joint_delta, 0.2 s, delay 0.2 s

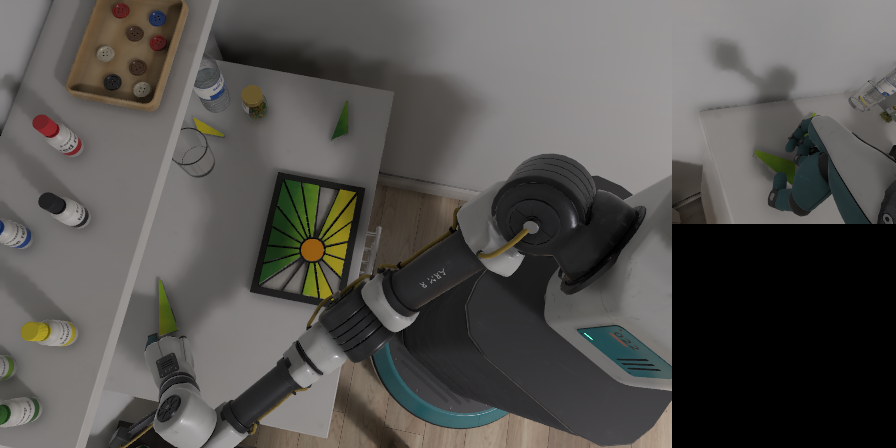R joints 39 13 41 -30 -84 109, 523 -487 16, 11 -9 -99, -36 -93 5, 17, tips 17 24 107, 17 69 107, 6 43 74, -10 40 66, -21 39 59. Torso joints 438. Base. Camera 294 -252 1038, -18 -17 -97, -66 75 -1

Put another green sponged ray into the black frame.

R510498467496521511501t500500500i500500500m500500500r500500500l500500499 B500500500
